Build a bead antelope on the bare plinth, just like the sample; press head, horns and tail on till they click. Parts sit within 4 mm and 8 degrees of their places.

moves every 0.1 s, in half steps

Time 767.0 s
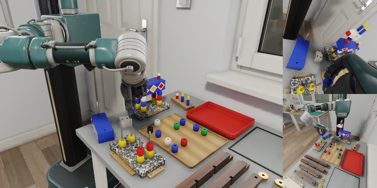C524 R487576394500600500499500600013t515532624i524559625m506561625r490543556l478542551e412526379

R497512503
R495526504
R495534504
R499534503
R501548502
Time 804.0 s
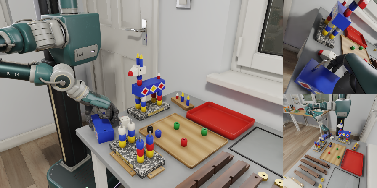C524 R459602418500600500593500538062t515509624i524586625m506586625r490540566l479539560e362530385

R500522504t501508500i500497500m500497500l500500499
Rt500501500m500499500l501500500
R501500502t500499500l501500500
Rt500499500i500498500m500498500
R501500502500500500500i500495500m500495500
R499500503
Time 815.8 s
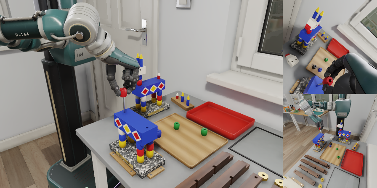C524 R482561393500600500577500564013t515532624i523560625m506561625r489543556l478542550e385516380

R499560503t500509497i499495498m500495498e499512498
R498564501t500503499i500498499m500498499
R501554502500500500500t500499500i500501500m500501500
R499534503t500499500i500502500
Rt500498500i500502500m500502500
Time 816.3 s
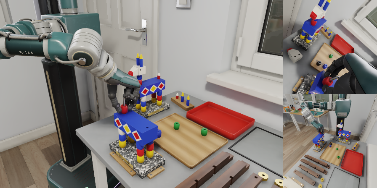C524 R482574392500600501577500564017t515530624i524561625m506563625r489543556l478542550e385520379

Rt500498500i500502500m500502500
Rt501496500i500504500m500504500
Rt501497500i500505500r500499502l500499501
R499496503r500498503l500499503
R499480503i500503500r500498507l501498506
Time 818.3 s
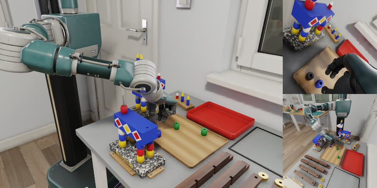C524 R510597407500600500559500581027t515526624i524568625m506567625r490540566l479539560e420526380

R500532504499496498500
hold
hold
hold
R499514503
R497528503498502501500t500501500i500498500m500498500
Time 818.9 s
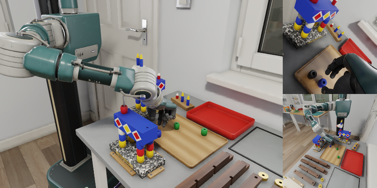C524 R510602407500600500558500582026t515526624i524568625m506567625r490540566l479539560e421529380

R497536503t500503500i500496500m500496500
R499530503i500496500m500496500
R499520503500500500500t500503500i500496500m500495500
Rt500503500i500496500
Ri500496500
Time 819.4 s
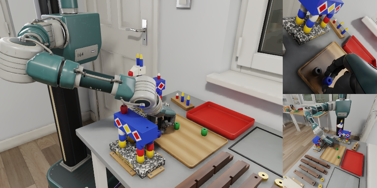C524 R509607407500600500558500581017t516530624i524562625m506561625r490540566l479539560e422532381

Rt500499500i500501500
Rt500505499i500499499m500498499r500500499l500500499
Rt501511497i499496498m500495498r500500497l500500497
R501496502t500509498i499496499m500496499l501500497
R499478503t500507498i499496499m500497499r500500497
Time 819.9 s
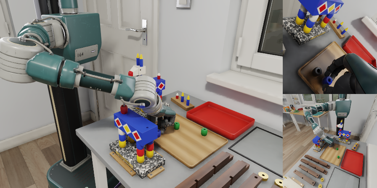C524 R509607407500600500558500581015t515532624i523562625m506560625r490540563l479539557e422532381

R499454503t500507498i499494499m500496499r500500497l501501497
R493424499t501508498m500496498e483458497
R484406494r500500497l500500498e476450496
R473396488t501509497m500496498r500501497l500500498e464452494
R464400484l500500498e455464494
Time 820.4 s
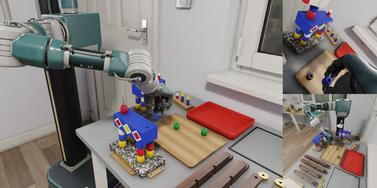C524 R506586405500600500558500581014t515531624i523562625m506559625r490540559l479540554e416523380

R457404478t501511497i499494498r500501498l500501498e452464496
R451408474t501512497i499493498m500495498r500501498
R443412471501498502500l500501499
R439418469r500501499l500501499
R437424468r500501499
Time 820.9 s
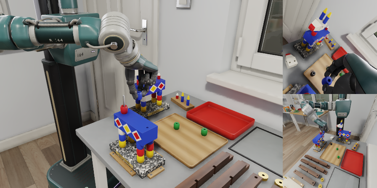C524 R492564398500600500558500582014t515532624i523561625m506559625r490542557l478541551e402516379

R437430469500500500500e442484503
R447450476
R463470482
R481488491
hold
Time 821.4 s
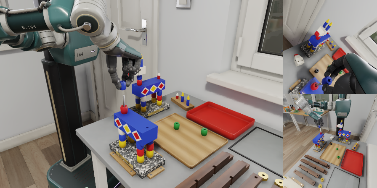C524 R482555392500600500558500582014t515532624i523561625m506559625r490542556l478541551e391514379

hold
hold
hold
R501514502503500501500
R503530501503500503500
R503538501503500503500
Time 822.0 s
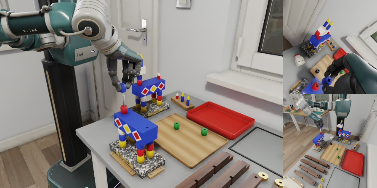C524 R482558392499600502558499582014t515532624i523561625m506559625r490542556l478541551e392515379

R501538502t501509497i499494498m500496499r500501500
R499542503t500503499i500498499m500499499
R499546503t500499500i500501500m500501500r500499500e499512498
R499532503t500499500i500502500r500499500
Rt500498500i500502500m500502500
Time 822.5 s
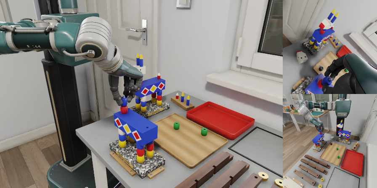C524 R483568392498600502558499582017t515530624i524563625m506561625r490542556l478541551e392518378

Rt500498500i500502500m500502500
R499500503t500496500i500504500m500504500
Rt500498500m500505500r500500501l500499501
R499496503t500498500r500498503l500499504
R499478503m500503500r500499506l500499503
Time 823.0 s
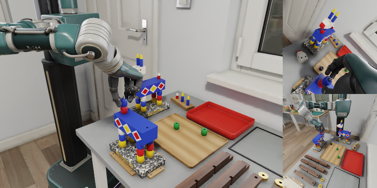C524 R482568392499600502558499582025t515527624i524567625m506566625r490541558l478540553e392518378

R500458504t500497500i500503500m500504500r500499504l501499506
R499448516500506500500t500491500i500508500m500509500r500500503l501499504
R498452529500514500500t500490500i500509500m500509500r500500502l501499504
R493482552498520501500r500500502l500500502
R492514570498522501500r500500502e473496504
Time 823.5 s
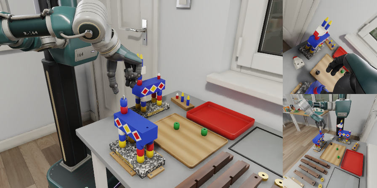C524 R482559397499600502564499577044t515517624i524576625m506576625r490540563l479539559e389515379

R489544582500524500500r500500502e470504503
R489560582499526498500e472510502
R490570579499526498500r500500501e480512500
R492576574499526498500
R493582567500528500500
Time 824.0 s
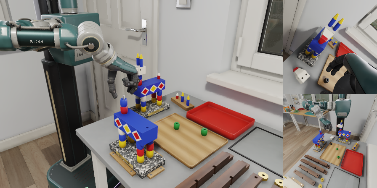C524 R480574417499600501580500560046t515516624i524577625m506577625r491540565l478539560e385517379

R493588561500528500500
R494590549499526498500
R495590537499526498500
R497576523499522498500e522520496
R498556514499514498500
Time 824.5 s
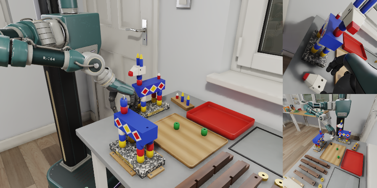C524 R479596427500600501591500541046t515516624i524577625m506577625r491540566l478539560e390521378

R500528504499508498500
R499510503
hold
R499500503498500501500
hold
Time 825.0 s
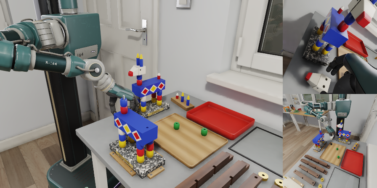C524 R479600428500600500593500538046t515516624i524577625m506577625r491540566l478539560e391523378

hold
R503514501
R503528503t500502500i500497500m500498500
R503536503t500504500i500498500m500499500
R501532502500498500500t501516498i499492499m500493499r500500499l500500498
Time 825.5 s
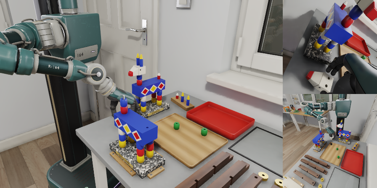C524 R479603428500600500593500538044t515517624i524576625m506576625r491540566l478539560e393525378

R499520503t500503500i500498500m500498500r500500501l501500500
R499508503500500500500t501511498i500493499m500494499r500500499l501500499
Rt500507499r500500497l501500497
Rt501511498i499494499m500495499l500500497
Rt502522494i499488497m500490497r500500497
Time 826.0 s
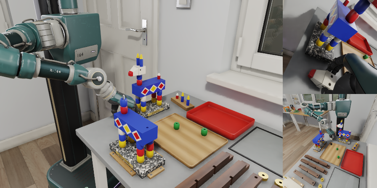C524 R479607428500600500592500538032t515524623i524571625m506572624r491540563l479539556e394526377

Rt503533487i498483495m499484494r499500497l500500498
Ri498482495l500501498
Rt504535486i498480494m499482493r500500497l501501498
Rr500501497l500501498
Rl500501498
R499496503m499482494r500501498l500501498
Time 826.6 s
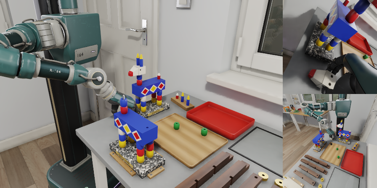C524 R479607428500600500592500538030t515526624i524570625m506571624r490541558l478541553e394526377

R499476503500498500500
R498448501500496500500
R501416497500492500500r499501499e477456506
R501396493500488500500e471450509
R502388481498486501500
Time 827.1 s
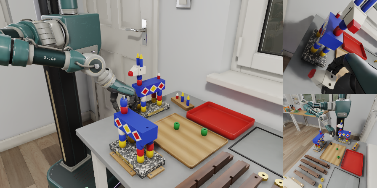C524 R479592426500600500590500543030t515526624i524570625m506571625r490542556l478541551e389519379

R503388472498486501500r500502499
R503394459500484500500
R504398447500484500500
R507408433500484500500e485488505
R508418421500486500500e497488503
